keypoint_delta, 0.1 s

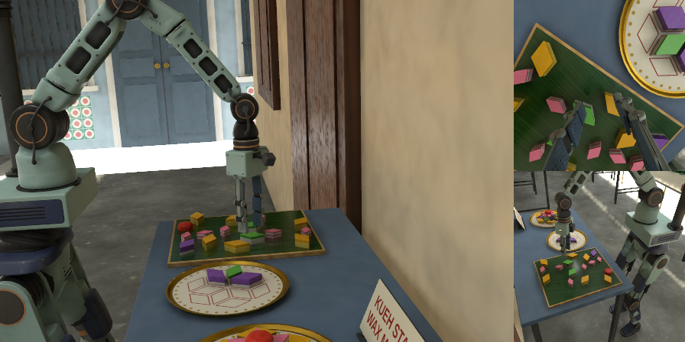R -39 438 1288, 0 100 -1, -57 -1 -82, 50. Base. Camera 524, -1 24 97, 100 5 0

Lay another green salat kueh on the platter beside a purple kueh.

R501502533502499500495500505 B500500500
